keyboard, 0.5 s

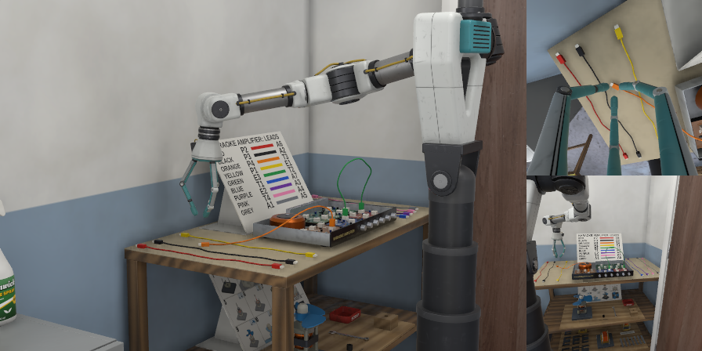R -169 413 2103, -10 100 -2, 99 10 3, 22, tips 0 -18 199, 15 8 200, -15 9 199. Base. Camera 1345, 0 15 99, 100 0 0

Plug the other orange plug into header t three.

> f30 s4 q1
